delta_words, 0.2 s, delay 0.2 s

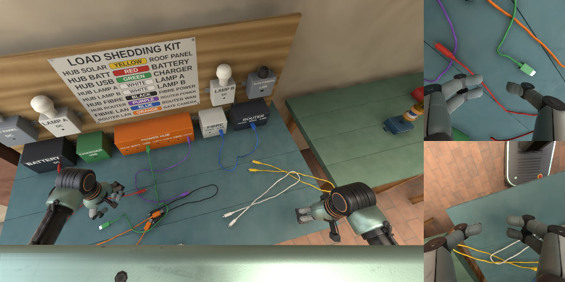R 338 739 146, 0 100 0, -100 0 0, 37, tips 0 -27 130, 12 26 131, -12 26 131. L -366 771 202, 0 100 0, -52 0 -85, 36, tips 0 27 129, 12 -26 131, -12 -26 131. Base. Head 0 58. Camera 817, 0 85 52, 100 0 0

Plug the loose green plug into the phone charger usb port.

R right 0 tipaway 0 close 1t500500500i500500500m500500500 L left 5 near 33 ccw 31 open 1t500500501i500500500m500499500 B500500500 E499499
